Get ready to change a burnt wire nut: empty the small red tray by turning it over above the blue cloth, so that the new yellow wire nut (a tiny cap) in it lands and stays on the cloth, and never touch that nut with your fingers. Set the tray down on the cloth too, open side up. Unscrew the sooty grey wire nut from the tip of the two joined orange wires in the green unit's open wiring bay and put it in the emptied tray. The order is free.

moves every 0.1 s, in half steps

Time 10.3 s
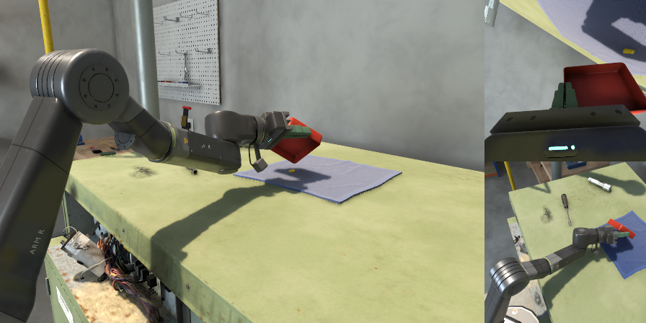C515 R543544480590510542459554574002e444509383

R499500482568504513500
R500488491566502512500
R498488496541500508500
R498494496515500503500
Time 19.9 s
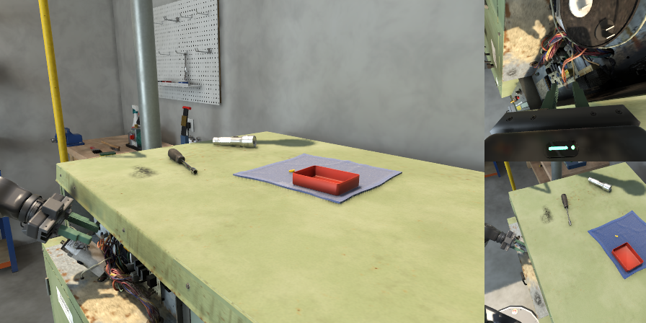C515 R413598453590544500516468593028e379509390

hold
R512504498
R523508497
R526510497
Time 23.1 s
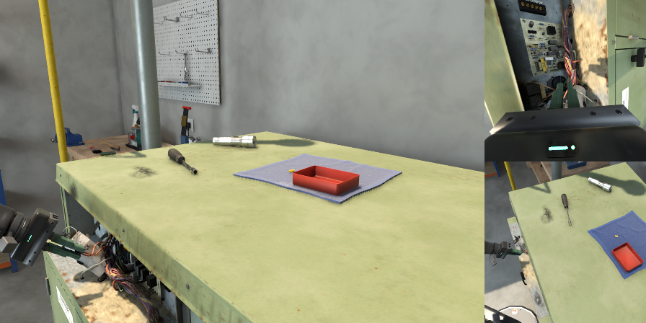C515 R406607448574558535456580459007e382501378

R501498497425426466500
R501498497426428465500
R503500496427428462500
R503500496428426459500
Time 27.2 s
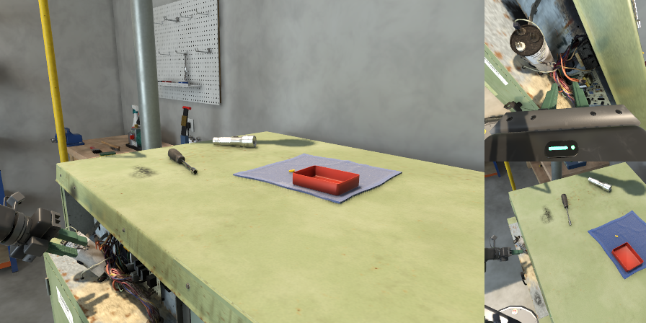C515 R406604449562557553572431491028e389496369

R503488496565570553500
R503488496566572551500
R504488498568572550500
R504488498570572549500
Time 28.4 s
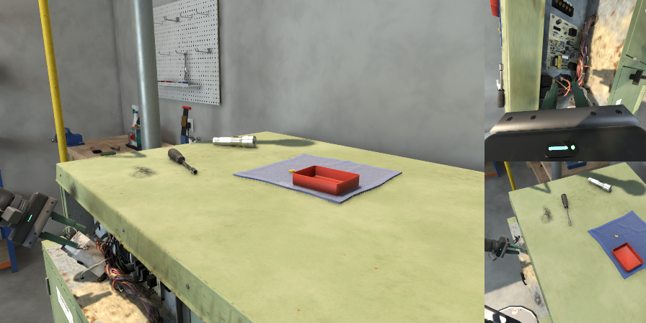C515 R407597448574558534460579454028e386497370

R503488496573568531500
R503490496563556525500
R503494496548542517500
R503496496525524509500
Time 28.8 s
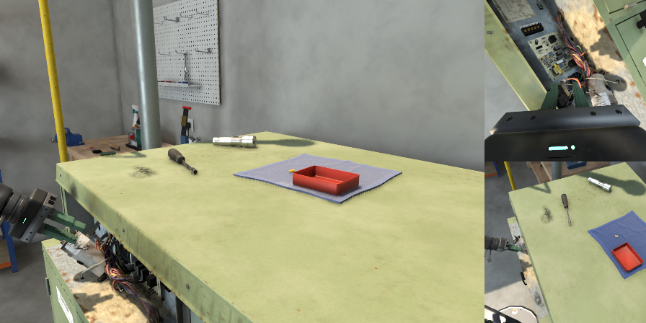C515 R407595448577557529438577514028e385498371

R502498499509508504500
hold
hold
R504500500523520508500
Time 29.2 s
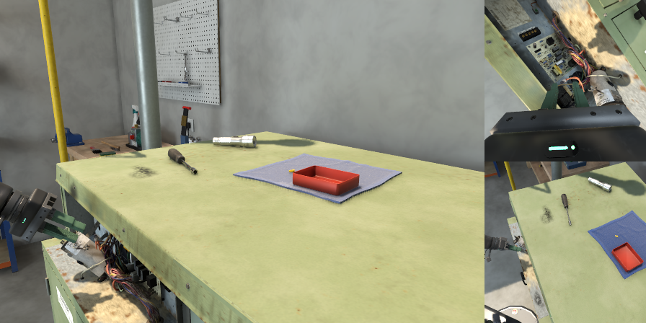C515 R407595448577557528437575519028e385498371

R507502501549544515500
R508504502568560520500
R509504504578568522500
R511504503585572522500
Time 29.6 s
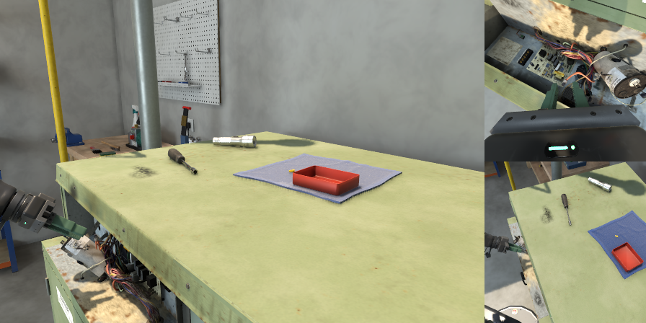C515 R408596449579556524444551565028e384499375

R511506503587574519500
R514508504586572517500
R518510504580566514500
R527514504567554509500
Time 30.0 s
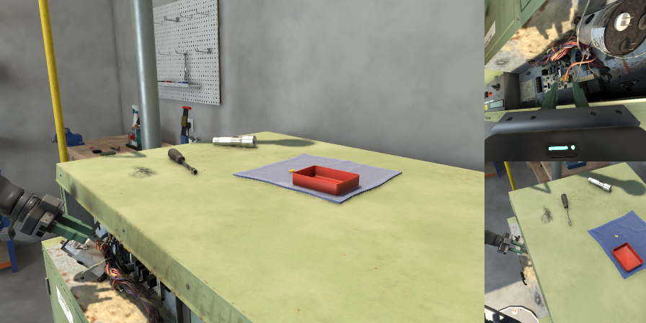C515 R410597450582555515488491599028e383502380

R531518503551540506500
R522512499530522504500
R508504498
hold
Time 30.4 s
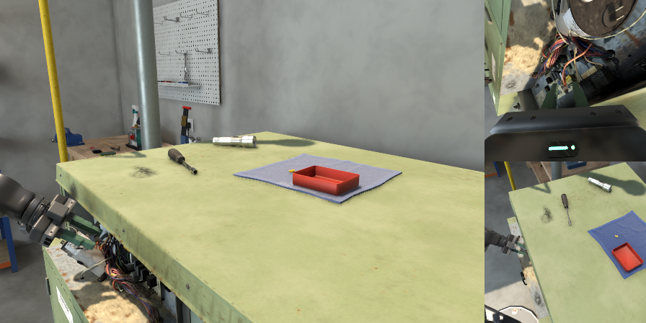C515 R415600451583555512513461591028e384503383

hold
R501500497500500500472
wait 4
R504498498
hold
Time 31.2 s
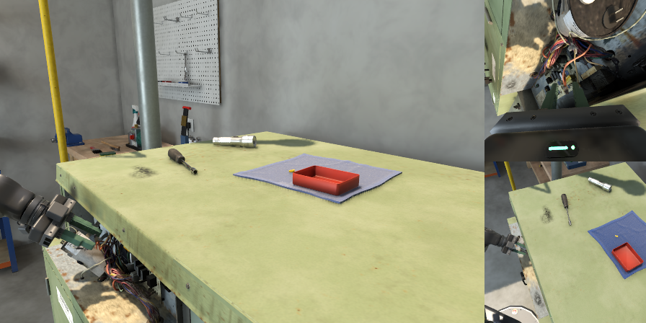C515 R415601451583554512513461591028e383504383

hold
hold
hold
hold
hold
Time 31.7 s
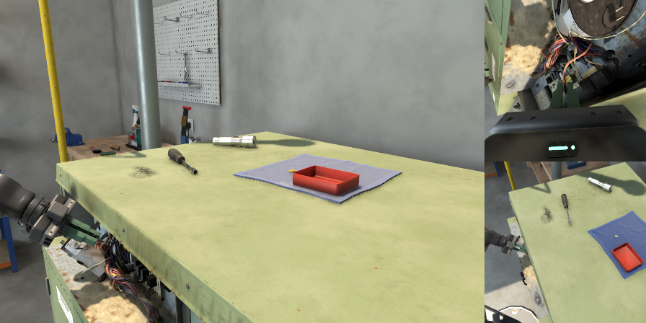C515 R415600451583554512513461591007e384504383

R487506493477476499500
R474512489452452496500
R470516487437436493500
R473518487425428488500
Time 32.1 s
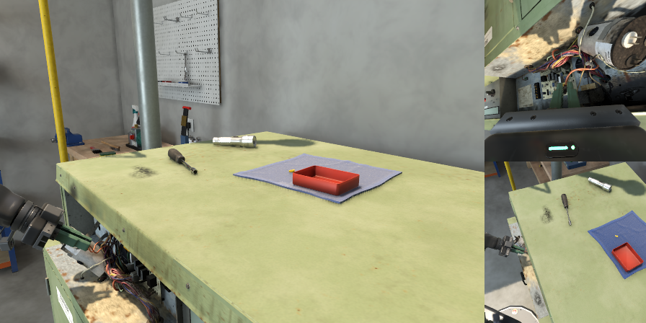C515 R410603450580556520483490598008e382502380

R478516489421426484500
R483516489419426480500
R490512490419426476500
R493508490421426472500
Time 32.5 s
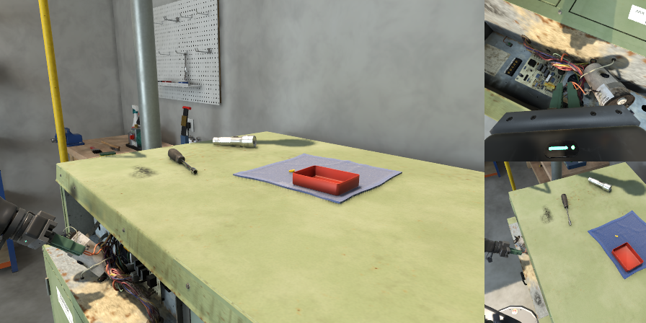C515 R406606449575559530438547563008e382501377

R497504495423426471500
R500502496424426468500
R503500496425426466500
R501498497426426465500
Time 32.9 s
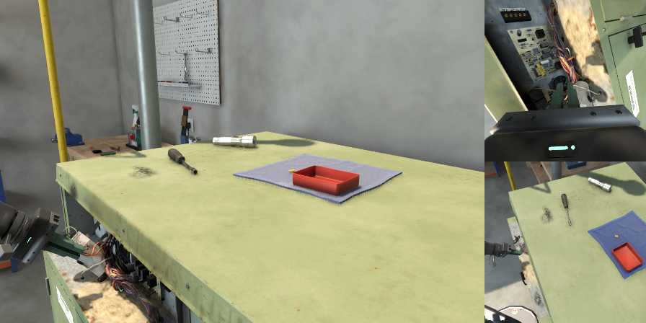C515 R405607448570561537443579479007e384500375

R501498497427426462500
R503498496428426459500
R503498496430426458500
R503498496432424457500
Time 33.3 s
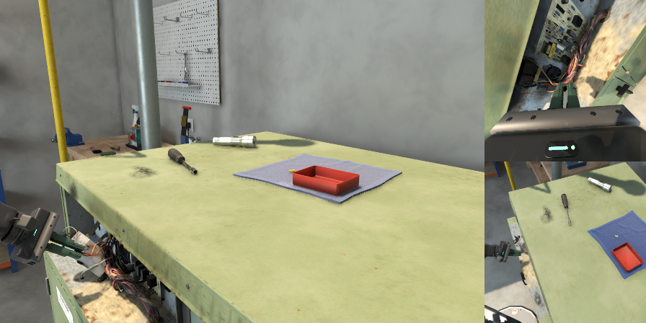C515 R406607448566561543495561421007e386498373

R503498496432424455500
R501498497433426452500
R500498496434428449500
R503498496433428448500
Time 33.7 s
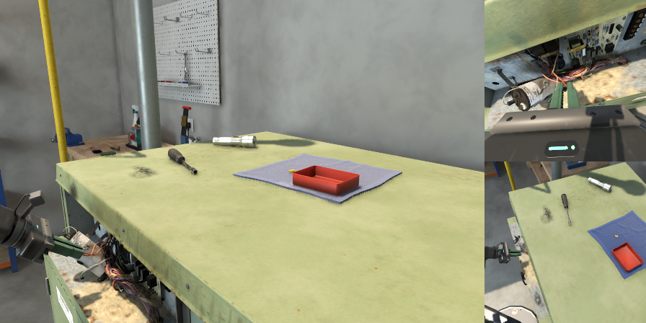C515 R405607448563560549556508418007e387497371

R503498496435426447500
R503498496437426446500
R501498497438428445500
R501500497437428443500
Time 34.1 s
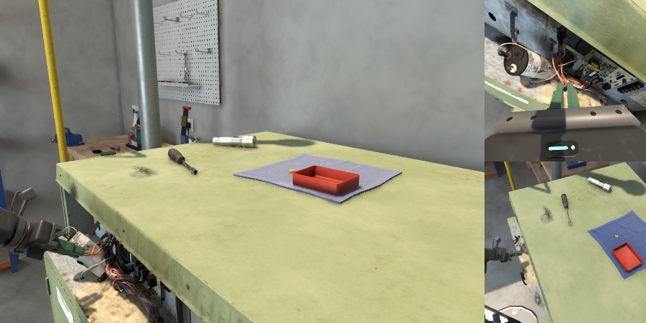C515 R405607448559559554580449468007e389497370

R503498496438428440500
R503498496440430439500
R501498497442430438500
R502498499442430438500
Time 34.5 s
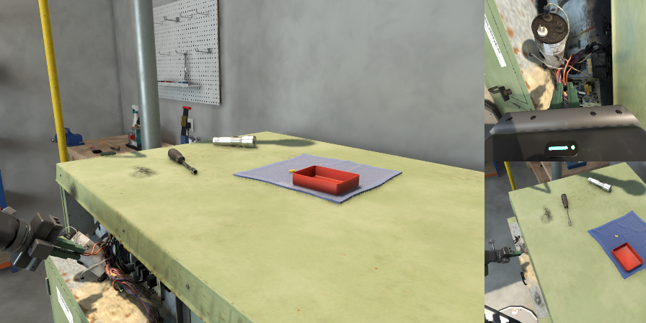C515 R405607448557558558553420528007e390496370

R502498499442430436500
R501498497444432435500
R501498497452438440500
R501498497460450451500
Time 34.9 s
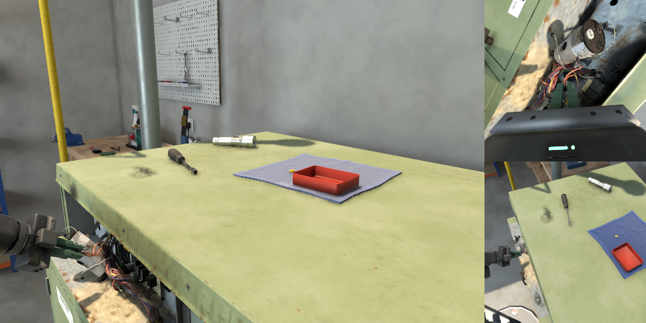C515 R405607448554556563490430571007e392496370

R503500496476472472500
R504500498493490490500
hold
R501498497500500500500
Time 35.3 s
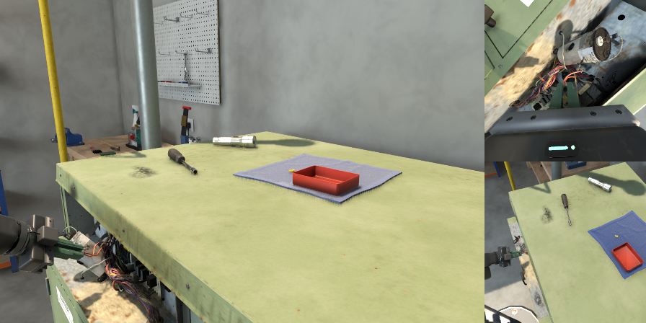C515 R405607448553556564472441575007e392496370

R501498497
hold
hold
R500498496504502503500
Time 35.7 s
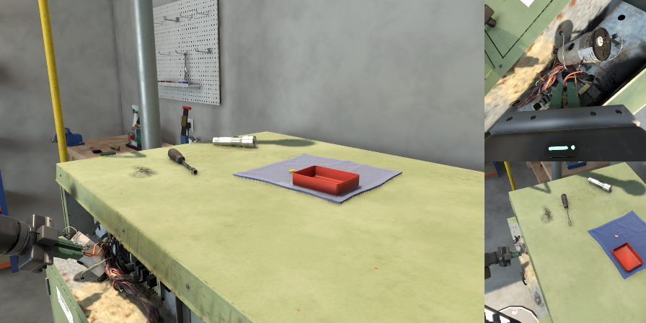C515 R405607448553556564472441576007e392496369

R498496492506504506500
R495494491
R495492491501502502500
R495492491
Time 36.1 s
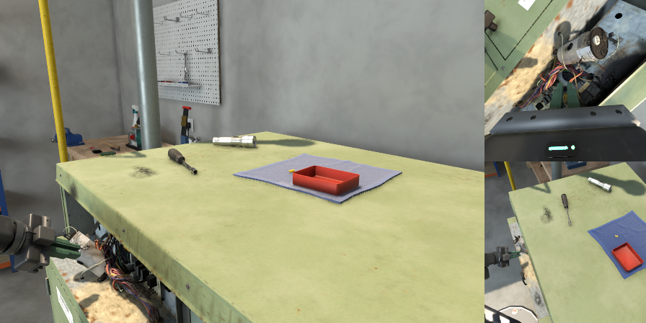C515 R404606447553556564475438575007e392495368

R498492492
R499496494
hold
hold
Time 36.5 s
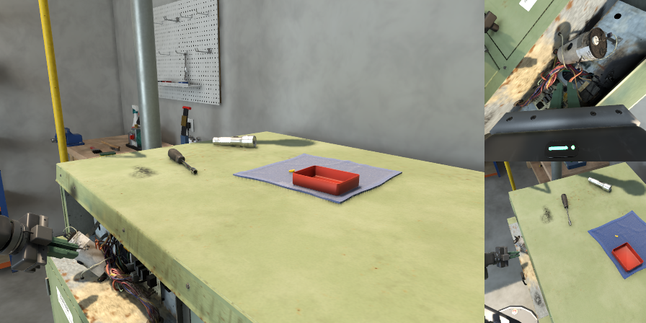C515 R404605446553556564475438575007e392495367

hold
R490470482516520521500
R479442466534544541500
R483418459545560553500
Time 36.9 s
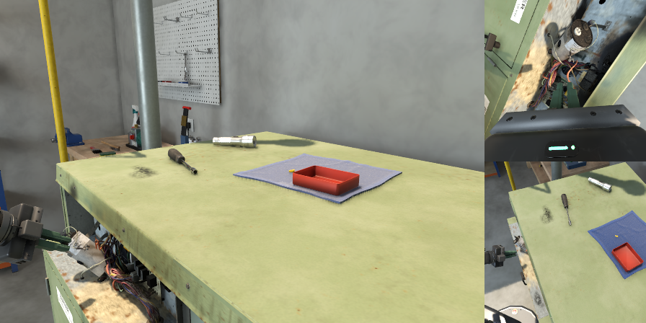C515 R401599443554557562497428569007e392493359

R496408468551568557500
R517400482553572556500
R536398492551572552500
R553402497549570549500
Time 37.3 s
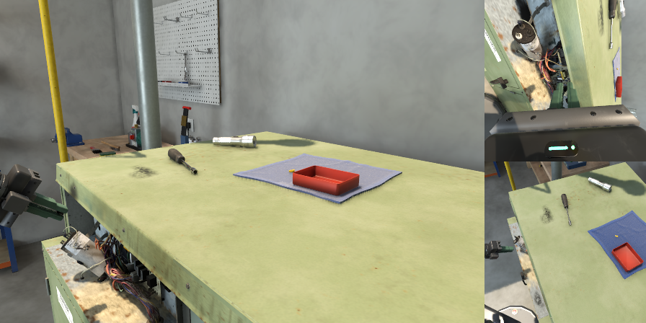C515 R405576439561559552561422517007e400489342

R564410502548568542500
R581426506543560534500
R594446510537550526500
R605468514527536517500
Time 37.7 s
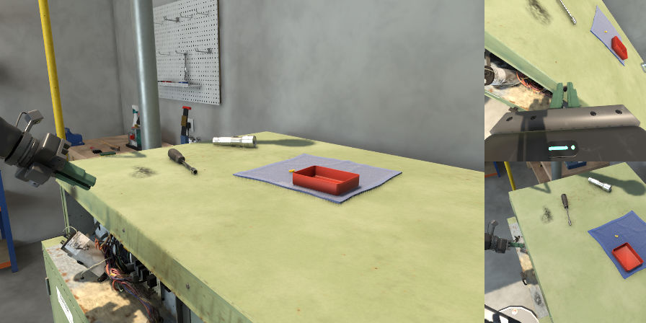C515 R423562440566561543575443466007e405489335

R609484516519526510500
R612494517514520509500
R612496519513518507500
R612496519515518506500
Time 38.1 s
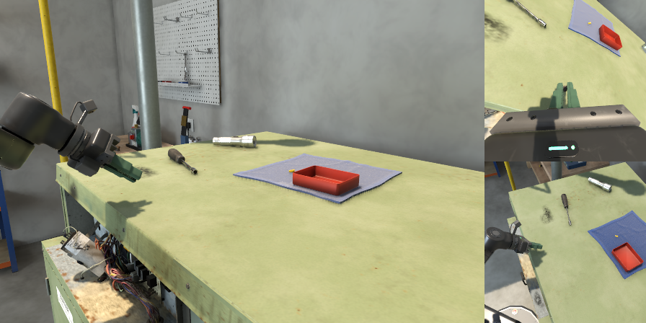C515 R444560444568562539572452451007e405489337

R611498520515518506500
R610498518513518507500
R612498517512518505500
R612498517512518505500
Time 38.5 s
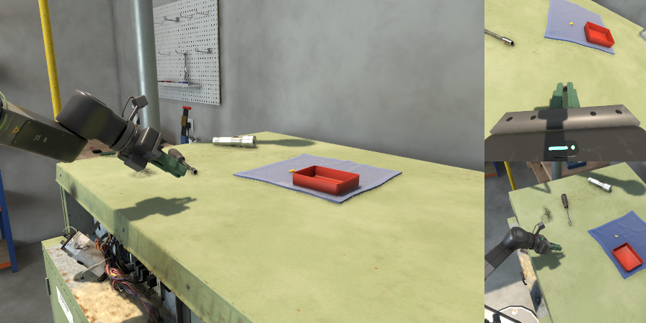C515 R467559448570562536566462436007e407489345

R611498520515518506500
R611498520515518506500
R612498517514518504500
R612498517514518504500
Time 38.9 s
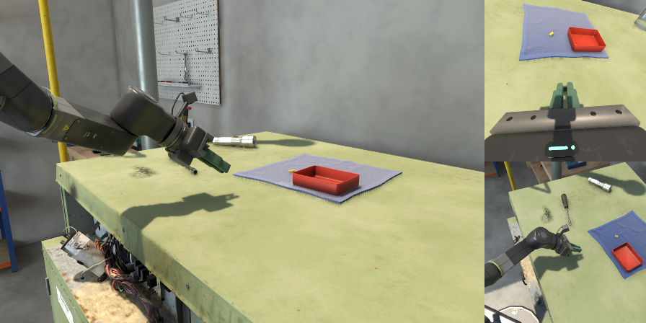C515 R494559453572562532556474422007e414491356

R610498518514518504500
R611498520514518504500
R611498520514518504500
R610498518514518504500
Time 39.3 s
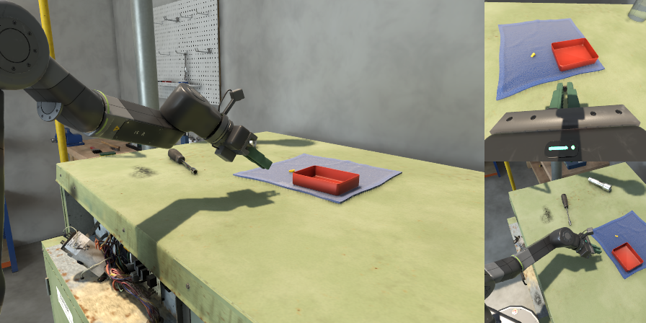C515 R518558458574562528545486412007e424496368

R610498518514518504500
R610498518514518504500
R607498517514516504500
R590496515513514502500
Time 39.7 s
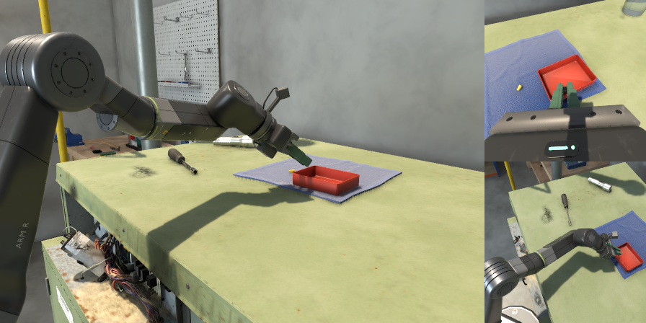C515 R541558462574562524534497406007e436504379

R569496510510512501500
R536498503
R509498500502502499500
hold
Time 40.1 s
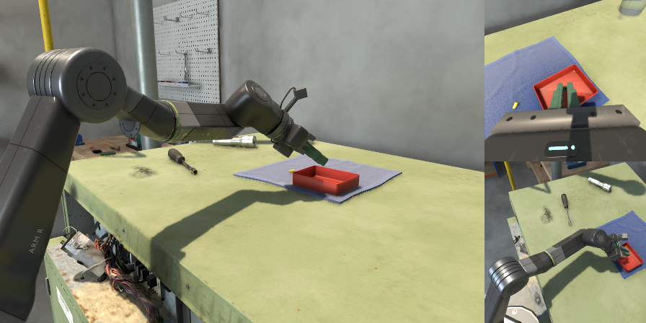C515 R548557463575562523529500404007e442508383

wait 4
R496498497
hold
R496498497
hold
hold
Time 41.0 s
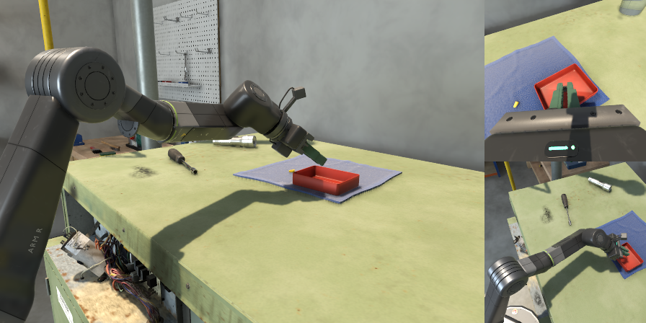C515 R548557463575562523529500404007e442508383

R508516502
R515536506
R519544506
R516536505
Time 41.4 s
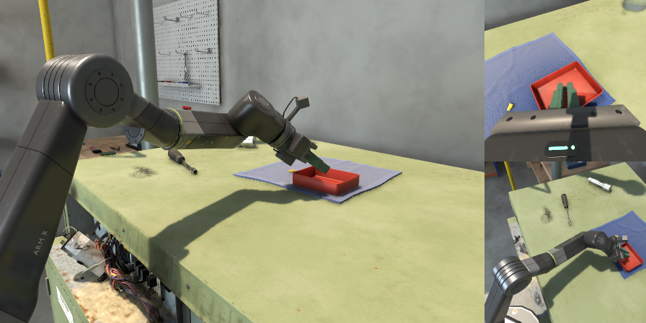C515 R551564464575562523529500404007e444511386

R513530502
R508526502
R504514500
hold
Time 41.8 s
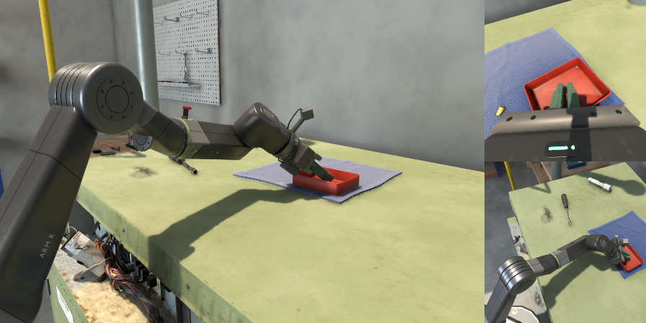C515 R553569465575562523530500404007e447513388

hold
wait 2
R496498497500500500530
hold
hold
